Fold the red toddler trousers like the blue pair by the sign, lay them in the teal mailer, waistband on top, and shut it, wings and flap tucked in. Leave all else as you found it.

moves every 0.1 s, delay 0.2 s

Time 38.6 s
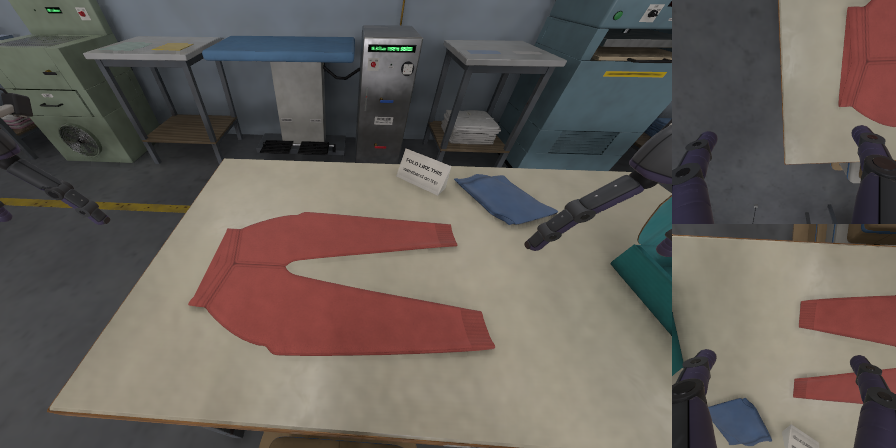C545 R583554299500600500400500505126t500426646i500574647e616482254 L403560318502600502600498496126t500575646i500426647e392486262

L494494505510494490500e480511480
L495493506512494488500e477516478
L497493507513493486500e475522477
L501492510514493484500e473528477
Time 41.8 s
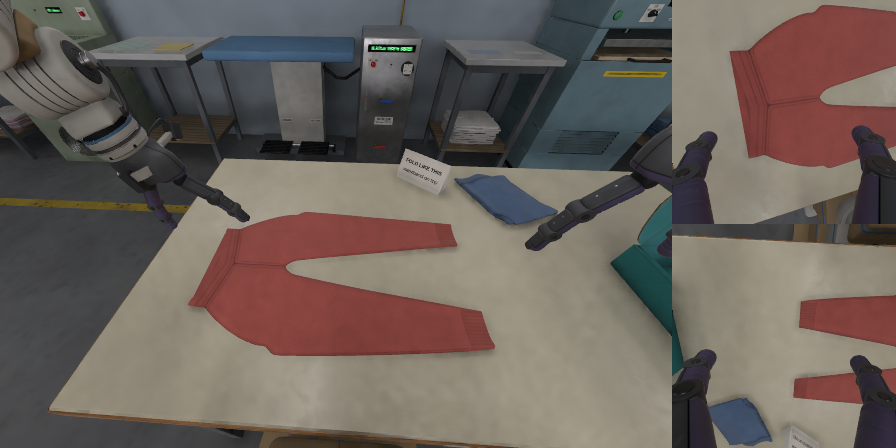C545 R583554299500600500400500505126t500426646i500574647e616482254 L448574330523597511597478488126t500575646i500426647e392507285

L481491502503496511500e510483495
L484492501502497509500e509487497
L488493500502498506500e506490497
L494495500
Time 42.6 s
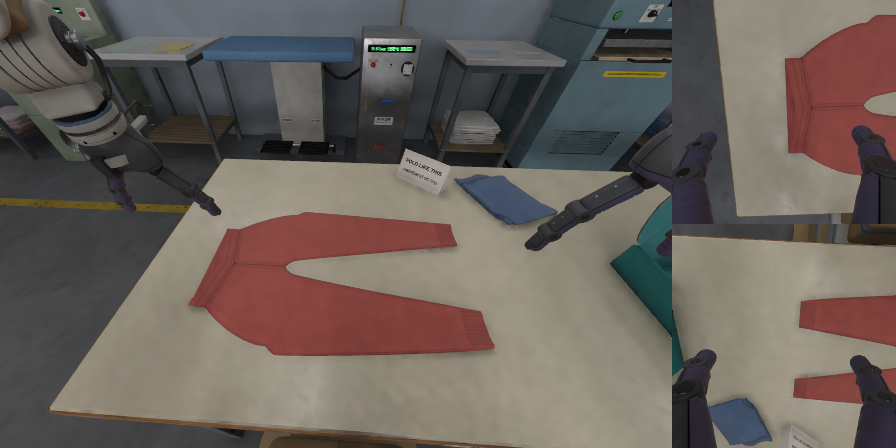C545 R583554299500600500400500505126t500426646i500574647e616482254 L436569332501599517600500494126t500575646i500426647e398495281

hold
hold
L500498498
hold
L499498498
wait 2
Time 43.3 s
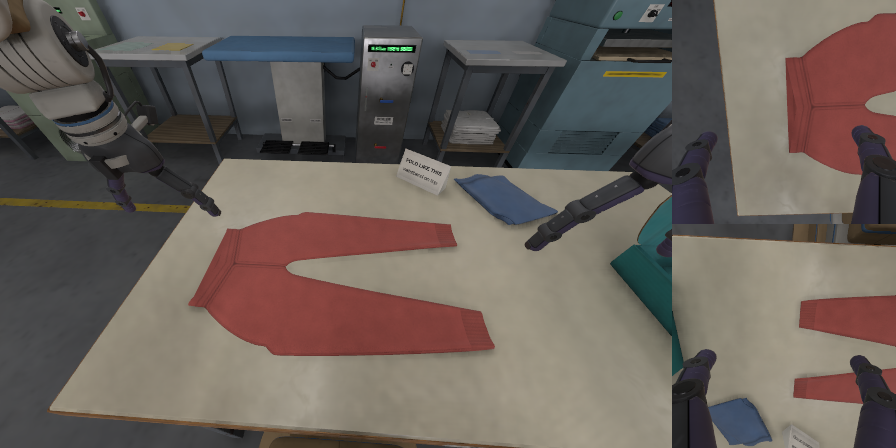C545 R583554299500600500400500505126t500426646i500574647e616482254 L436569332501599517600500494126t500575646i500426647e398495281

hold
R499502503501500500500t500512500i500488500 L503500501501500500500t500488500i500512500
R497506508502500500500 L505503504e506498503
R496508511502500500500t500511500i500489500 L507505505501500500500t500489500i500511500e508497503
R496509513503500500500t500507499i500490499 L507505506t500493499i500510499e508498504
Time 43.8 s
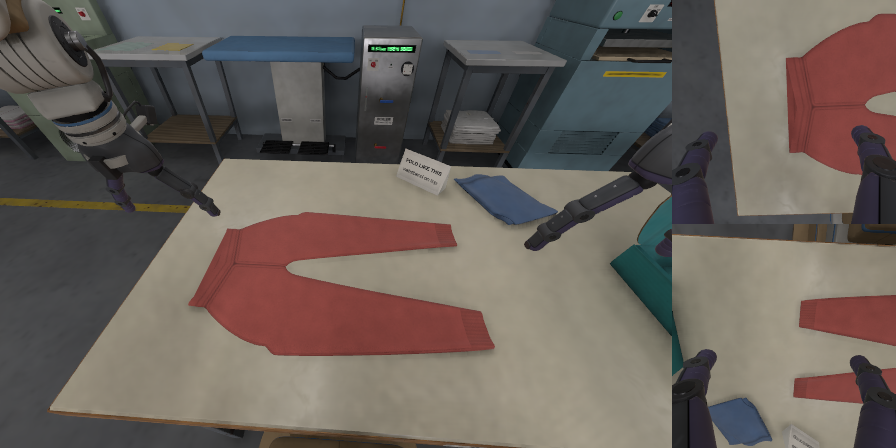C545 R583554300500600500400500505126t500428646i500571647e616482255 L436569332501598518600500494126t500572646i500428647e398495281

R496510514504500500500t500506500i500489500 L508505507502500499500t500494500i500511500e507501506
R495511515504500500500t500506500i500489500 L509506507t500494500i500511500
R495512517504500500500t500506500i500488500 L509507507502500500500t500494500i500512500
R494513518504500500500t500507500i500489500 L509508509503500500500t500493500i500512500
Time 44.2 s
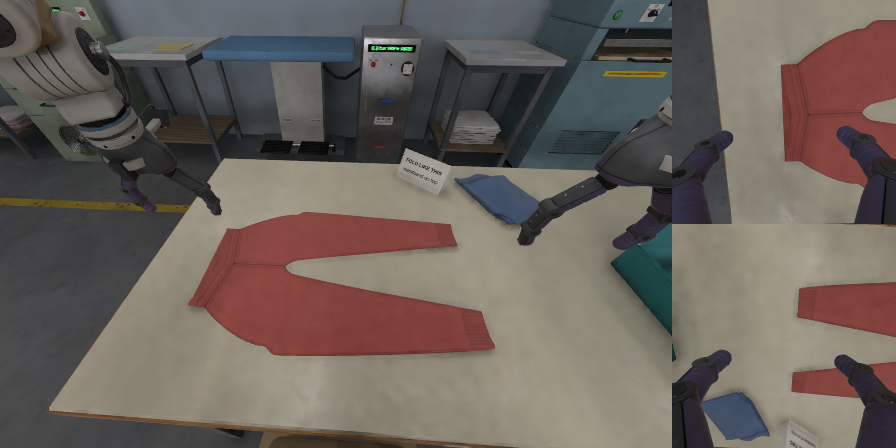C545 R582558306500600504400500505098t500441646i500556647e615483259 L439572335501598519600500494098t500559646i500444647e401494283

R494514518504500500500t500507500i500489500 L510508509t500493500i500512500
R494514519504500500500t500508500i500488500 L510508509502500500500t500492500i500512500
R494514520505500500500t500508500i500488500 L511508510503500500500t500492500i500512500
R494515520505500500500t500508500i500488500 L511509510t500492500i500512500
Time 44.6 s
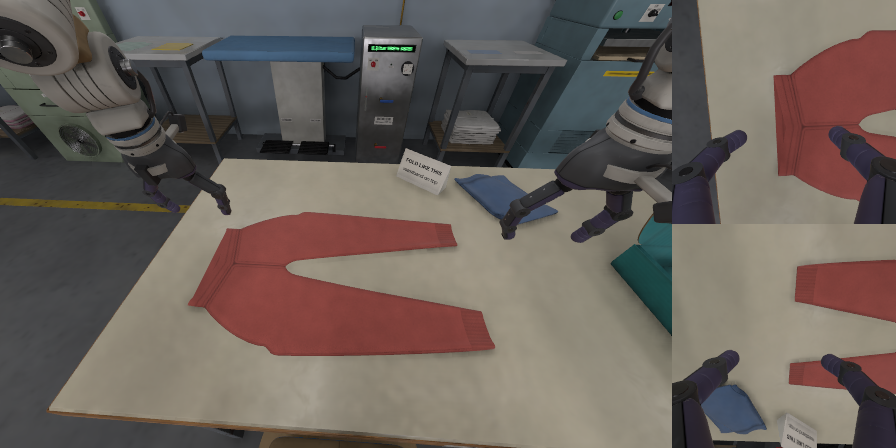C545 R579564314501600509400500505077t500449646i500543647e613486265 L443576339501598522600500494077t500551646i500457647e405496286

R493515521505500500500t500508500i500495500 L511509510502500499500t500492500i500505500
R493516521505500500500t500510500i500495500 L511509510503500499500t500490500i500505500
R493515521505500500500t500512500 L511509510503500500500t500488500
R494515521505500499500t500503500i500494499 L512508510503500500500t500497500i500506499
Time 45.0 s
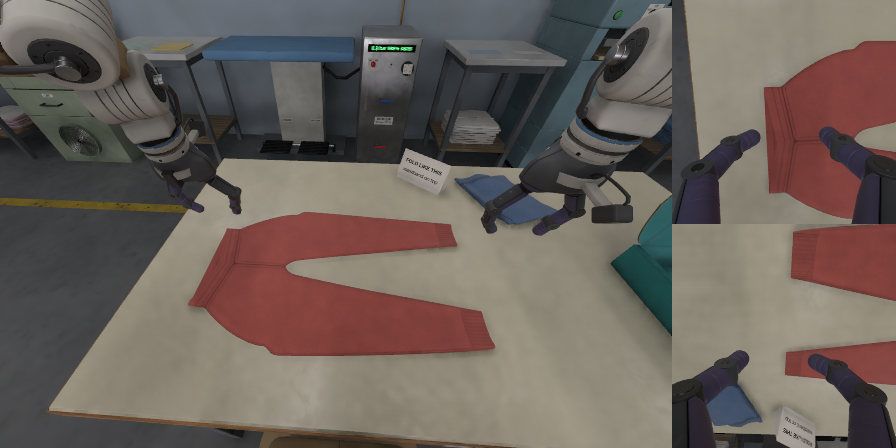C545 R576571323501599514400500505055t500459646i500531647e610489271 L448580344501597524600500494055t500541646i500470647e409498290

R494516521505500500500t500512497i500480494e493515519 L512509510t500488497i500520494
R494515521505500500500t500504499i500494499 L511509510503500500500t500496499i500504499
R494515520505500500500t500513497i500488496 L511509510503500500500t500487497i500512496
R494514519505500500500t500498502i500511503 L510508509503500499500t500502502i500489503
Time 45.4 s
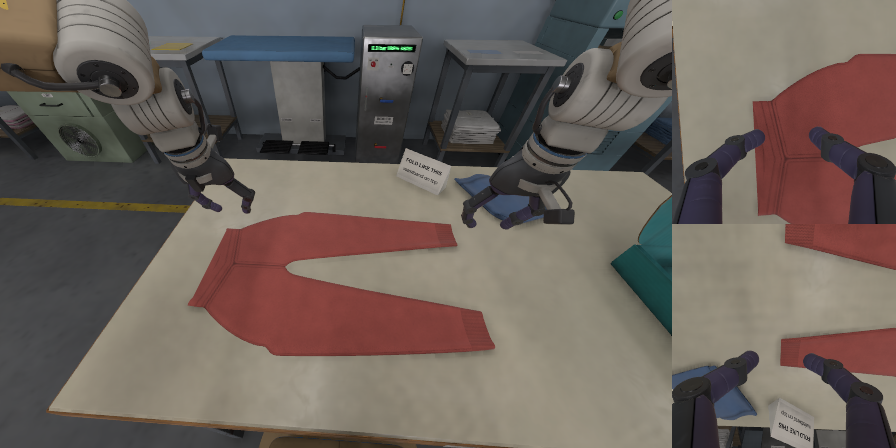C545 R574578333501598520400500505039t500468646i500524646e607494278 L453584349501596527600500495038t500532646i500477646e413501294

R494513519505500500500t500497501 L509508509
R494513519504500500500 L510507509502500500500t500505502
R494513517504500500500 L509507508502500500500
R495512516504500500500 L509506507502500500500
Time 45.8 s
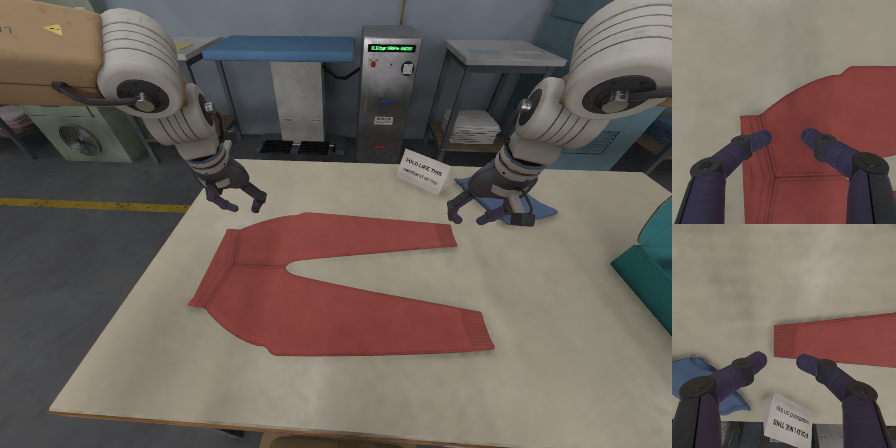C545 R571585342501596526400500505032t500474646i500523646e604499284 L457588353502595530600500495033t500527646i500477646e417504297

R495510514504500500500 L508506507502500500500
R495509513504500500500 L507505507502500500500
R496509512 L506505505502500500500
R497507510503500500500 L505504504
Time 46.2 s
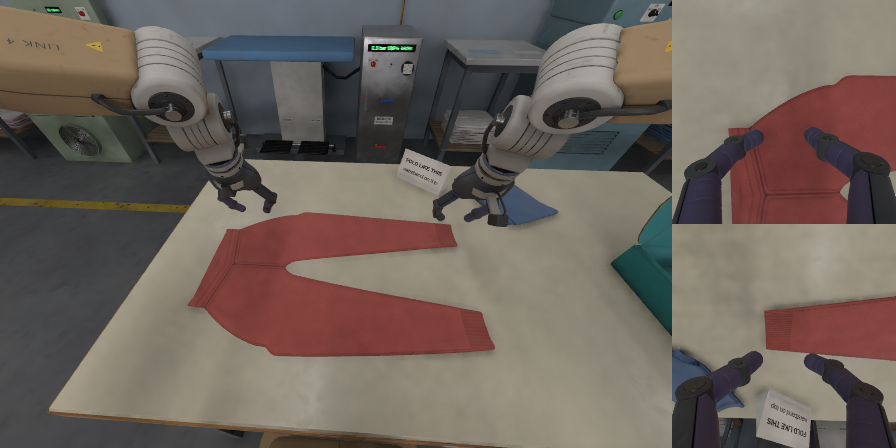C545 R569591349501595531400500505039t500471646i500528647e601504288 L461592357501595532600500495039t500528646i500473647e422506300

R498503505 L504501502
L501499500501500499500
hold
hold
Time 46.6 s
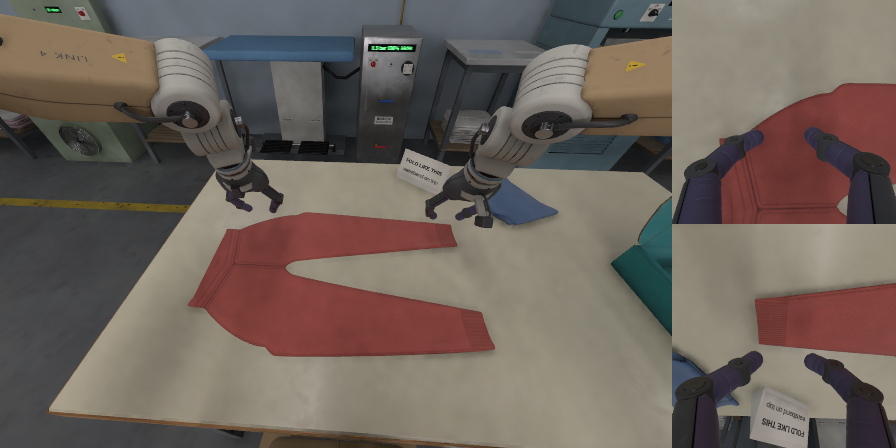C545 R567594354502594534400500505040t500471646i500528647e598507290 L463594359501594534600500495039t500528646i500472647e424508301

hold
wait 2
R499499499
hold
hold
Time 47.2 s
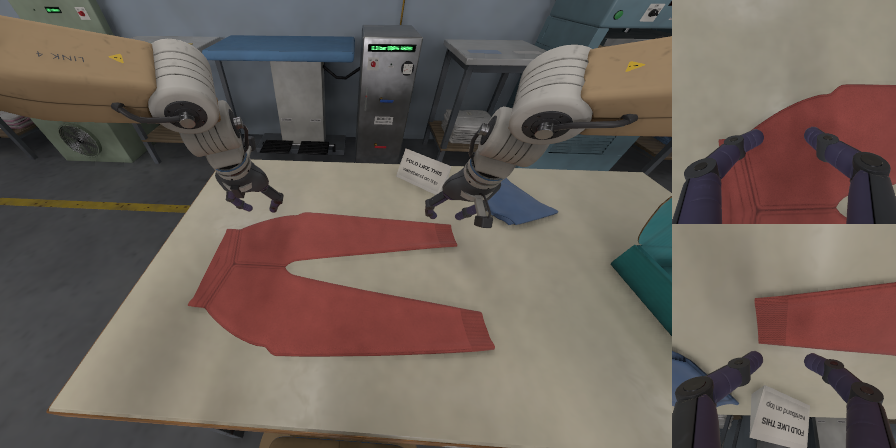C545 R567594354502594534400500505040t500471646i500528647e599507290 L463594359502594535600500495039t500528646i500472647e424508301

hold
R500502501 L501503500500498500500
R500506503 L502507502500496500500
R500509504 L503509504500494500500
R499510505 L503509504500493500500
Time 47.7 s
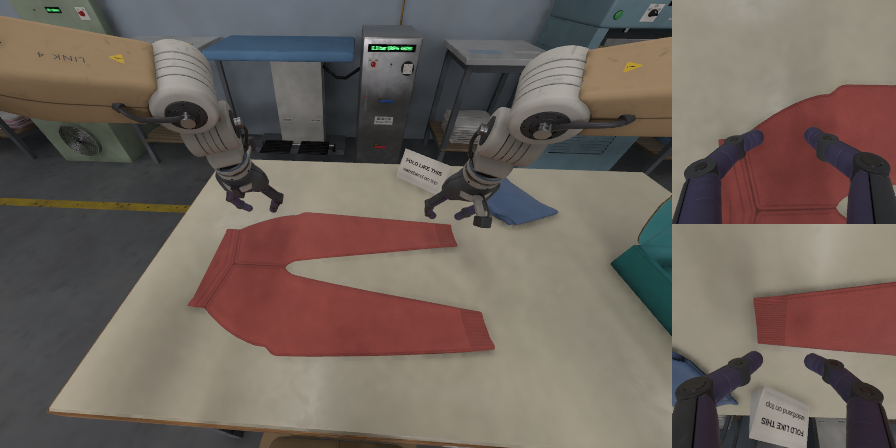C545 R567594354502594534400500505040t500471646i500528647e598507291 L463594360502594535600500496039t500528646i500472647e424508301

R499511505 L503511504500492500500
R499511505e495514507 L502511504501492500500
R499510505e495514507 L502511503501491500500
R499510503e496513506 L501510502500491500500
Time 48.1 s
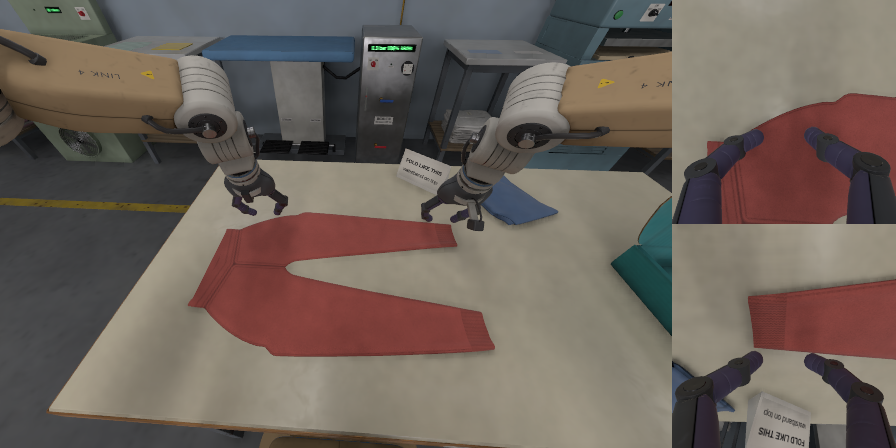C545 R567599357502594534400500505040t500471646i500528647e597511293 L464599362498594534600500506039t500528646i500472647e428512303

R500509502 L501509501500492500500
R500508501 L501508501500494500500
R500506500 L501506500
R500505499 L500505499
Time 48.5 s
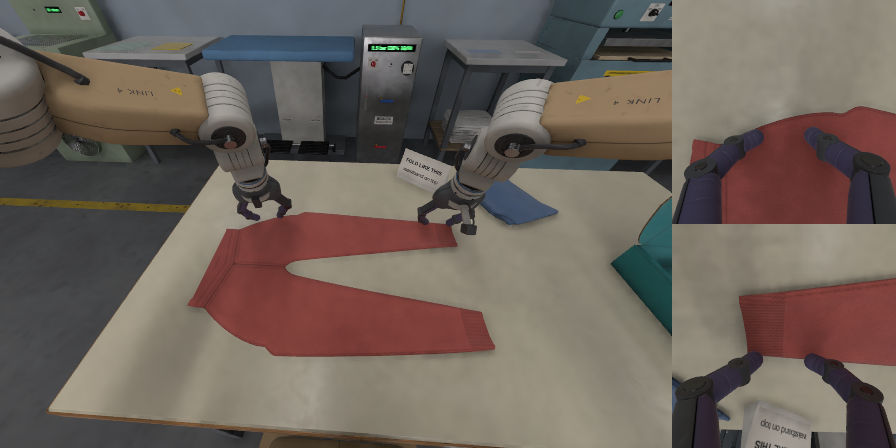C545 R567604359502594534400500505040t500471646i500528647e596515295 L465604363494594534598500518039t500528646i500472647e433516305

R500504499 L499504499
R500503499 L499503499
R500502499 L499502499
R500501498 L500501499
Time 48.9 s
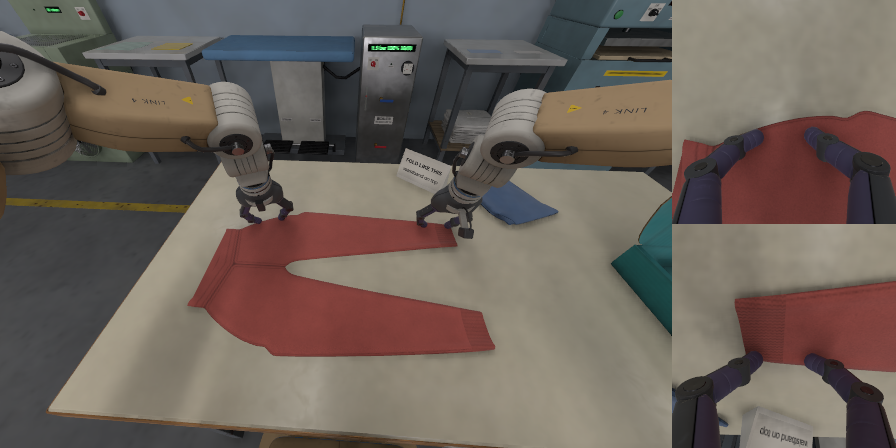C545 R567607359502594534400500505040t500471646i500528647e596517295 L465607364493594533598500520039t500528646i500472647e434518306

R500501498
hold
Rt500500501 Lt500501500
hold
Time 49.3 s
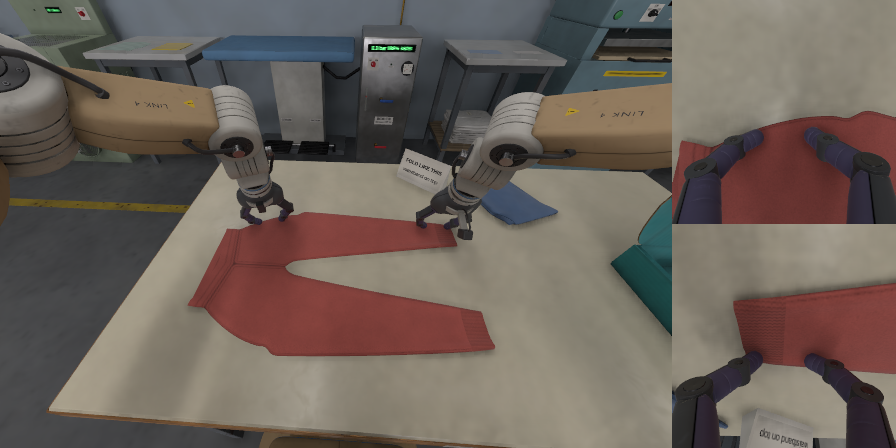C545 R567607359502594535400500505039t500471646i500528647e596517296 L465607364493594534598500520039t500528646i500472647e434519306

Rt500504501i500495500 Lt500495500i500505500
R498501499t500505500
R496501499t500506500i500495500 L500500499t500495500i500505500
R495501499t500506500i500495500 L500501499t500495500i500505500
R495501499t500506500i500495500 L501501499t500494500i500505500
R495501499t500506500i500495500 Li500505500
R495501499t500506500i500495500 Lt500494500i500505500
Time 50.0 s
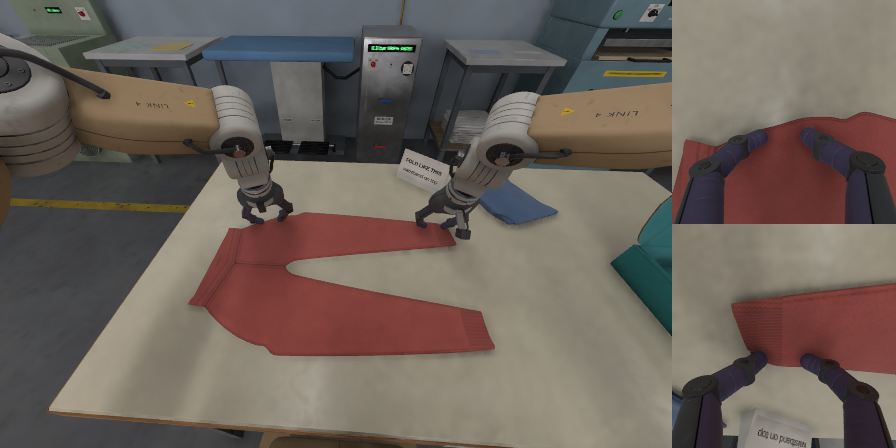C545 R566607360502594535400500506029t500477646i500523647e595518296 L465607364494594534598499520030t500524646i500477647e434519306

R495501499t500505500i500495500 L500501498t500494500i500505500
R495501498t500505500i500495500 Lt500494500i500505500
R495502498t500505500i500495500 Lt500494499i500505500
R495502499t500505500i500495500 L499501499t500494499i500505500
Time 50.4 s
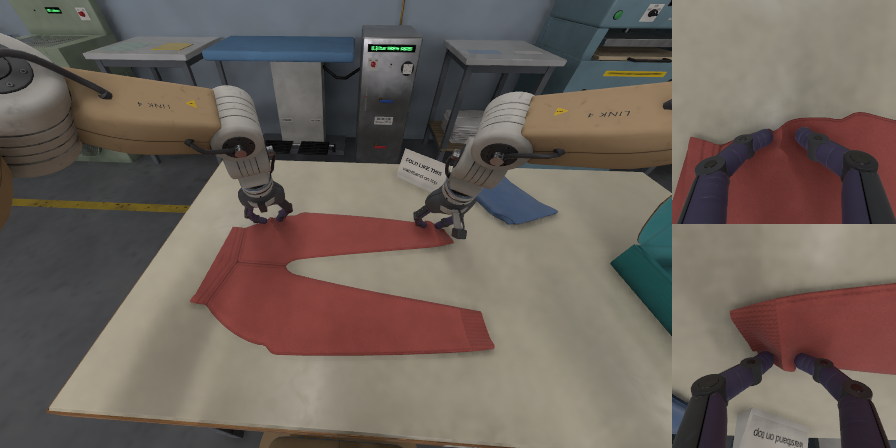C545 R564607360502594535400500506017t500483646i500517646e593518296 L466607364494594534598499520019t500518647i500482647e435519306

R495501499t500505500i500496500 L500501499t500494500i500505500
R494501499t500505500i500496500 Lt500495500i500505500
R495502498t500505500i500496500 L500501498t500495500i500505500
R495502498t500505500i500496500 Lt500494500i500505500
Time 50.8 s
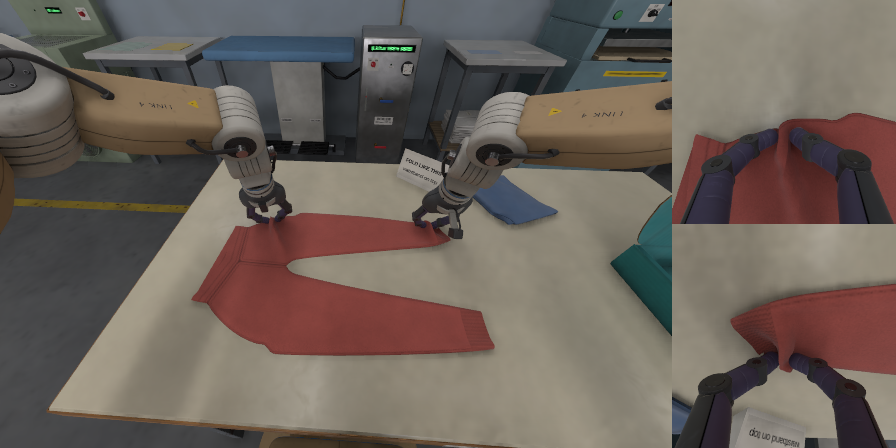C545 R563607360502594535400500506007t500489646i500512646e592518297 L466607364494594534598499520009t500513646i500487647e435519306

Rt500503500i500495500 Lt500498500i500506500
R498502498499500500500t500499500i500495500 L499502499t500499499
Ri500494500 Li500507499
Rt500508497i500490496 Lt500496498i500504498
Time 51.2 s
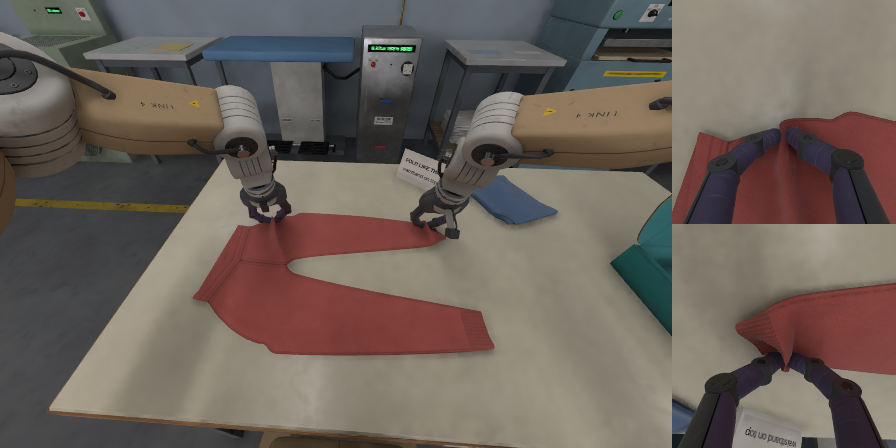C545 R561607360502594535400500506001t500492647i500510647e591518297 L467607364494594534598499520003t500510647i500490648e435519306

Rt500520490i500475485 Lt500484493i500519490
Rt500531481i500462471 Lt500473486i500534478
Rt500533479i500458467 Lt500467479i500543467
hold
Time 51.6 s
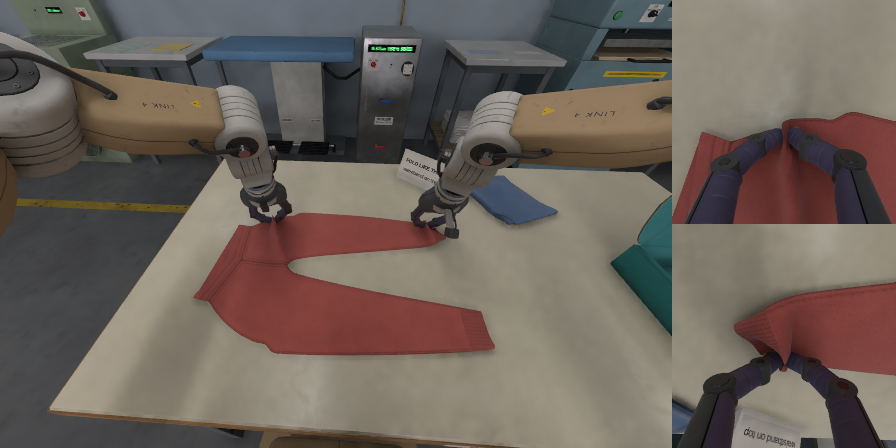C545 R561607360502594534400500506000t500491646i500508647e591518297 L467607365494594534598499520001t500510646i500493647e436519306

Ri500459468 Li500542467
hold
R500501498 L499501498i500542468
R500498498500500500500 L498498498
R500494498 L498494497501501501500
R500490497501500500500 L499490497
R500486496502500500500 L500487496501501500500
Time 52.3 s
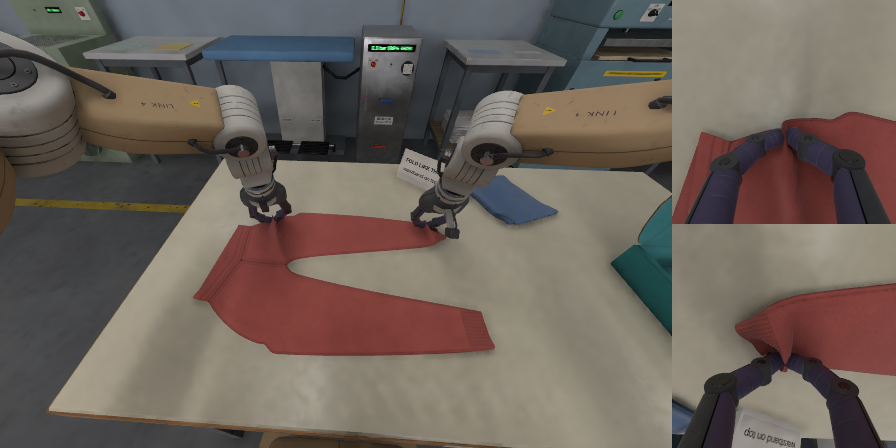C545 R561607360502594534400500505000t500492646i500508646e591518297 L467607364493594534598500520000t500509646i500493646e436519306

R501485495 L500485495502502500500
R501485496501500500500 L499485494
R500485495501500500500 L499485494501502501500
R500485494502500500500 L499485494501503500500
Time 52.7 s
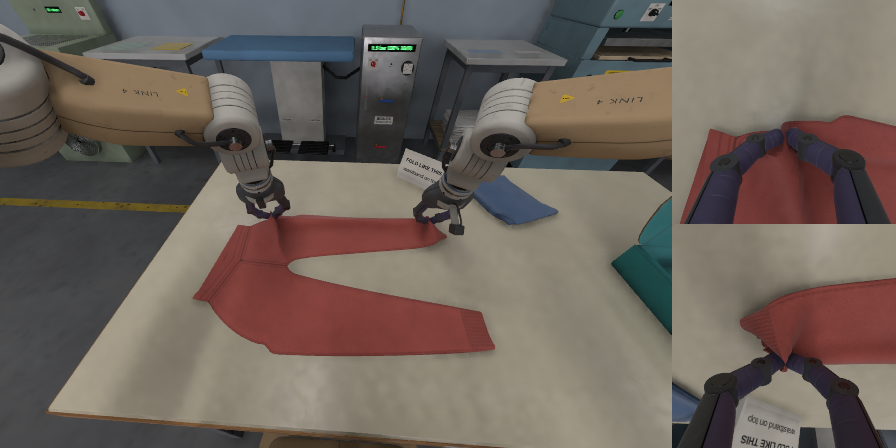C545 R561602359502593536400500505000t500492646i500508646e593515295 L467602363494593536598500518000t500509646i500493646e434515305

R501484493 L499485493501503500500
R500484492501501500500 L499485492501503500500
R500484491501501500500e501489495 L499485491501502500500
R500485490501500500500 L498486490502502500500
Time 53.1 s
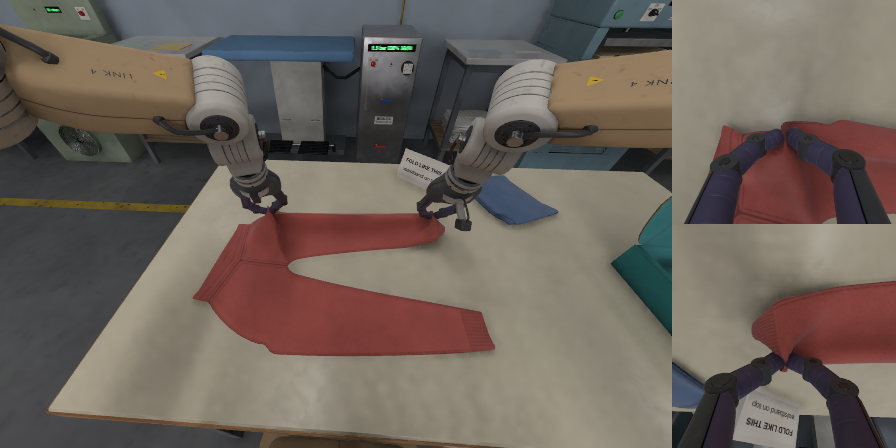C545 R561596356502592538400500505000t500492646i500508646e595511293 L466596361495592538599500514000t500509646i500493646e431511303

R500485489501500499500 L498486489501503501500
R499486489501500499500 L499486489501503501500
R499487488501500500500 L499487489501502500500
R500489488501500500500 L498489489501502500500
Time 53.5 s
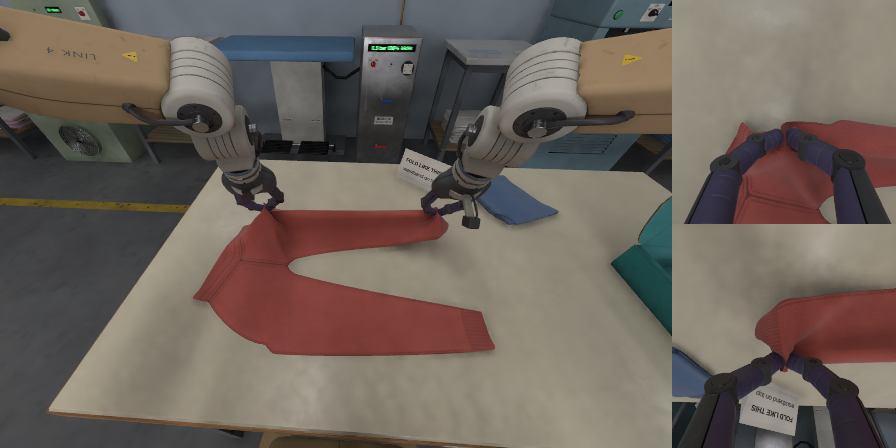C545 R561590353502592540400500506000t500492646i500508646e597506291 L466591357496592540599500510000t500509646i500493646e428507301

R500490488501500500500 L498490489501502500500
R499490489 L499490490501502500500
R499491490 L499492491
R499493491501500500500 L499493492500501500500
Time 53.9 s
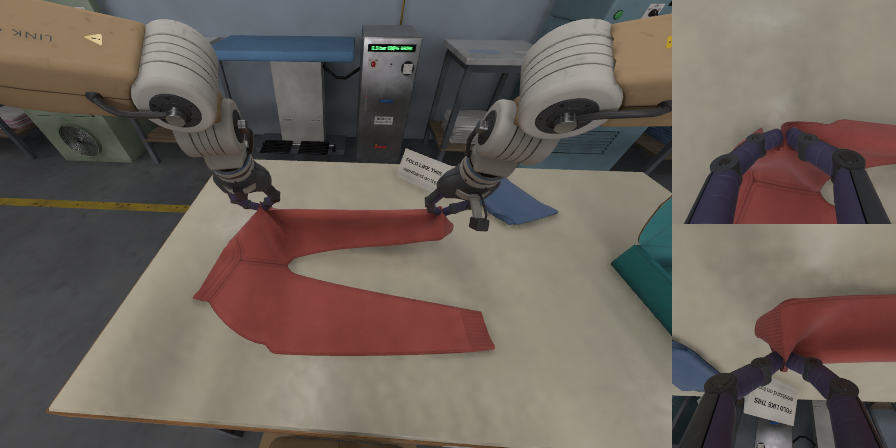C545 R561586348502591542400500506000t500492646i500508646e599503288 L465586353497591542600500507000t500509646i500493646e424503299

R500496494 L499496494500501500500
hold
hold
hold
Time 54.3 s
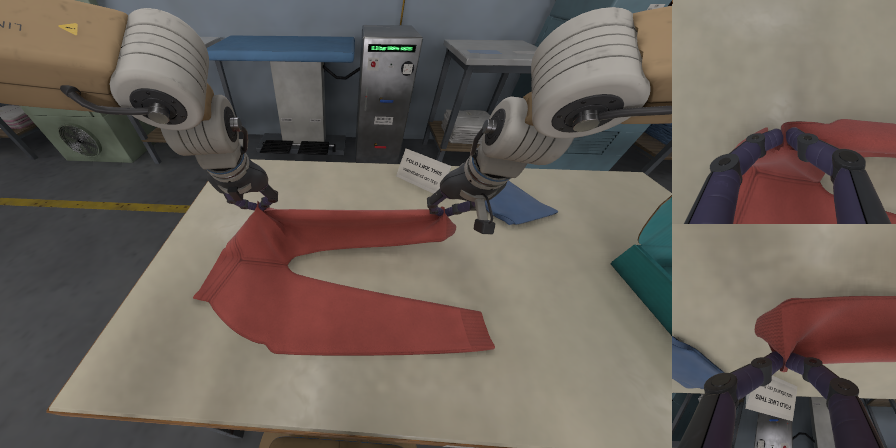C545 R561584346502590543400500506000t500492646i500508646e600501287 L465585350498590543600500505000t500509646i500493646e422502298

hold
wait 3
B493500500
B478500500
B463500500
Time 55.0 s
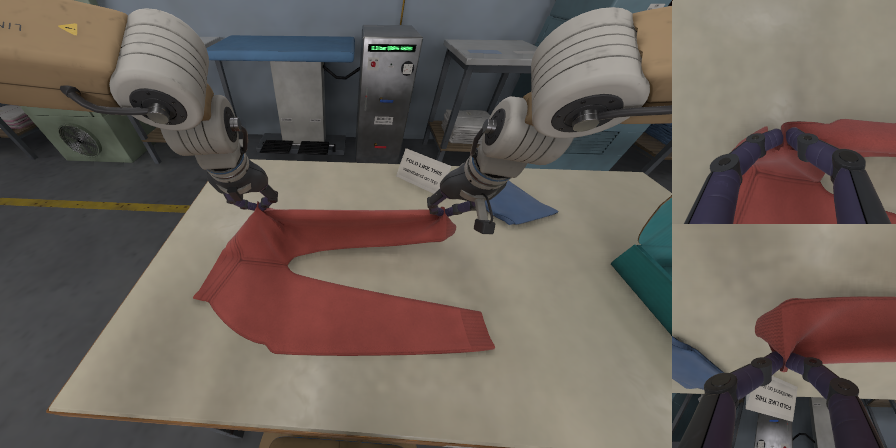C545 R561584346502591542400500506000t500492646i500508646e600501287 L465585350498591542600500506000t500509646i500493646e422502297

B452500500
B445500500
L500499500 B445500500
B452500500
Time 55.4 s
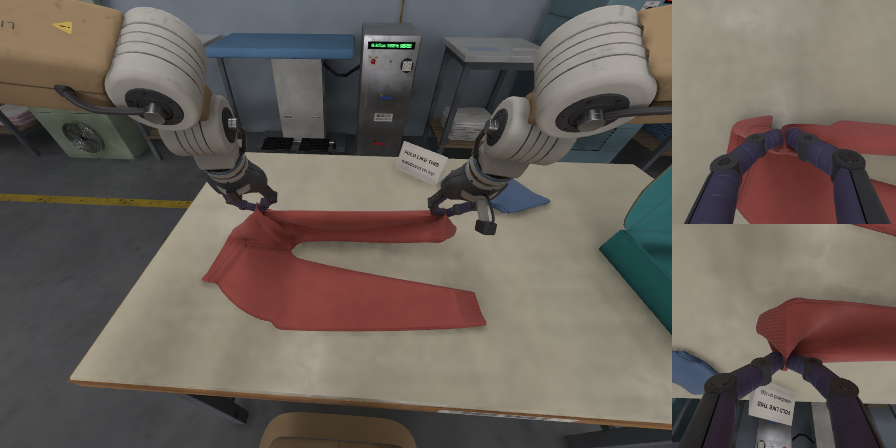C545 R561584345502590543400500506000t500492646i500508646e601501286 L465584349498591542600500505000t500509646i500493646e422501296

B465500500
R500500502 B480500500
hold
hold
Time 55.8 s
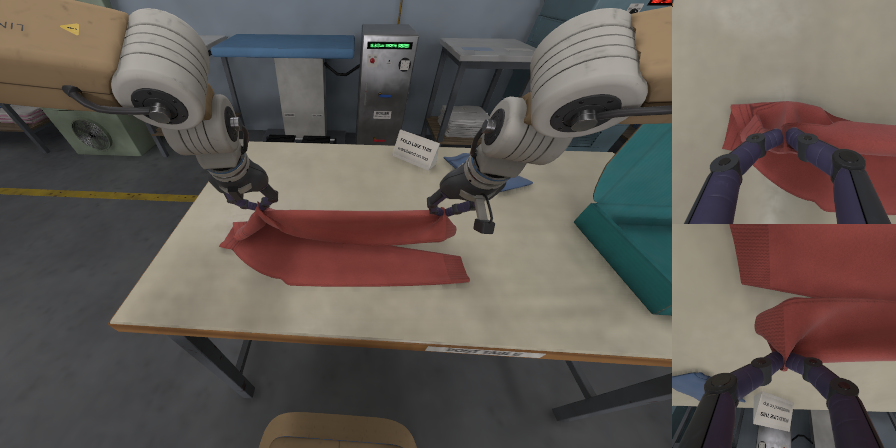C545 R561584347502590543400500506000t500492646i500508646e600502288 L465584351498590543600500505000t500509646i500493646e423502299

hold
hold
hold
hold
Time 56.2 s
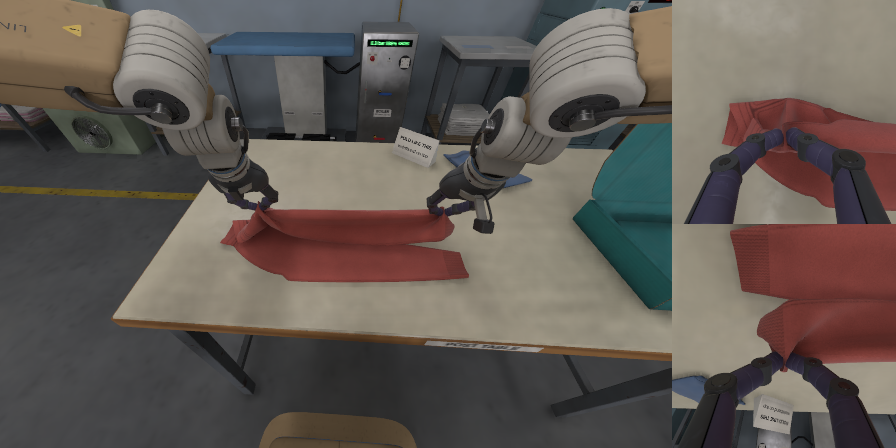C545 R561584346502591542400500506000t500492646i500508646e600501286 L465585351498591542600500505000t500509646i500493646e423502297

hold
hold
hold
hold
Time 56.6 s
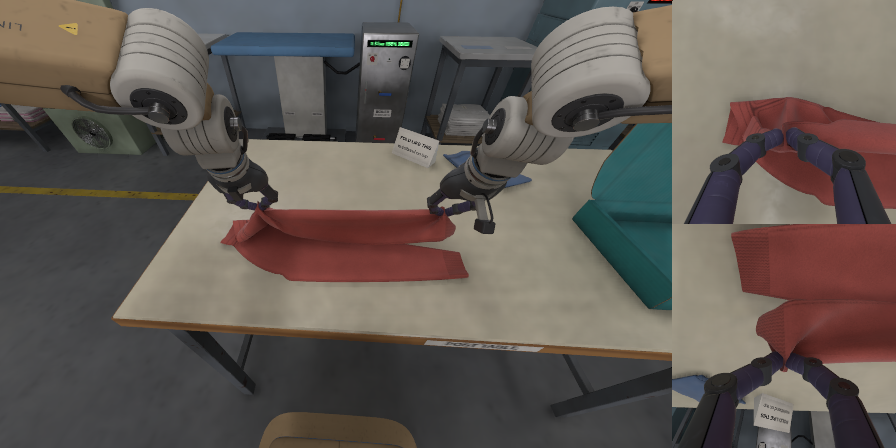C545 R561584346502591542400500506000t500492646i500508646e600501287 L465585351498591542600500506000t500509646i500493646e422502298

R500501498502500500500 L500500497502501500500
R500504498503500500500 L500502495504502500500
R500506497504500500500 L499503494505502500500
R500507496505500499500 L499504493505502500500
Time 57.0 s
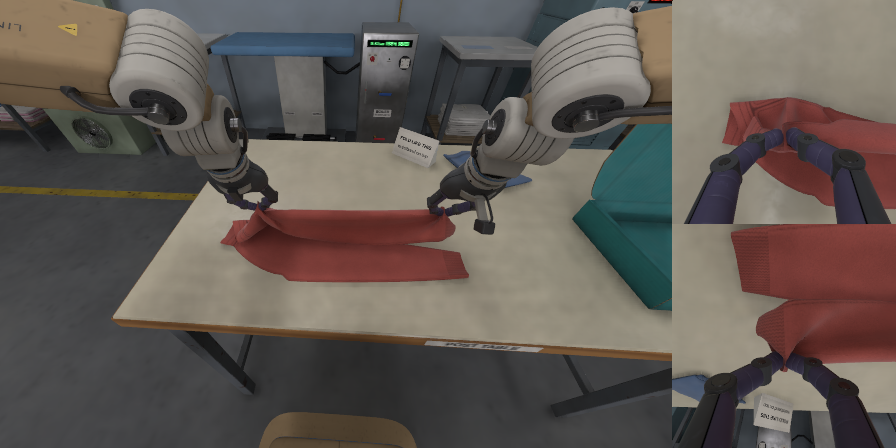C545 R561584346502590543400500506000t500492646i500508646e601501287 L465585350498590543600500505000t500509646i500493646e422502297

R500509495506500499500 L499506492506502500500
R500510494506500500500 L499507492507503500500
R500510493506500500500 L498508491507503500500
R500510492506500499500 L498508491507503500500
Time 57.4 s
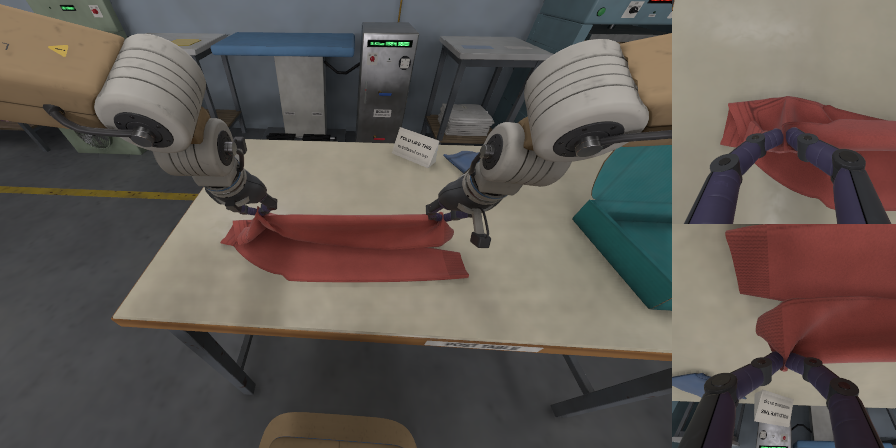C545 R561588345503587549400500505000t500492646i500508646e601503287 L465587348499587550600499502000t500509646i500493646e420503297

R500511491507500499500 L498509490508503500500
R499511490507500500500 L499509490508503500500
R499511489507500500500 L499511489508503500500
R500510489506500500500 L499511489508503500500
